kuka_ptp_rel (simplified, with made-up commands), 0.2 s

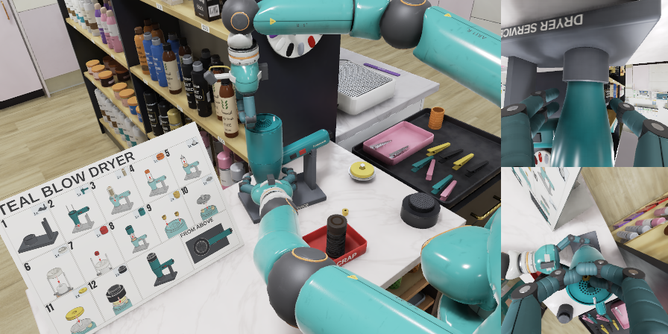R joints 102 57 -81 60 -78 92 -99, 595 -291 247, 2 0 -100, 57 -82 1, 0, tips 0 -11 130, 12 -2 127, -12 14 132. L joints 91 -4 -103 43 -40 -10 52, 571 -312 85, 50 -80 -34, 85 53 0, 74, tips 0 46 145, 12 -45 147, -12 -45 147. Torso joints 477. Base. Camera 197 410 735, 40 -69 -60, -89 -45 -8

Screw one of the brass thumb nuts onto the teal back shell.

R: PTP_REL {A1 0.00, A2 -0.11, A3 0.04, A4 -0.27, A5 0.16, A6 0.14, A7 0.06}
R: GRIP(1.8)
R: SET_thumb({thumb_x 0.0, thumb_y -10.0, thumb_z 5.1})
R: SET_index({index_x 0.0, index_y 3.9, index_z 1.6})
R: SET_middle({middle_x 0.0, middle_y 12.5, middle_z 5.6})
L: PTP_REL {A1 0.03, A2 0.03, A3 -0.05, A4 0.07, A5 0.06, A6 -0.05, A7 0.00}
L: GRIP(74.5)
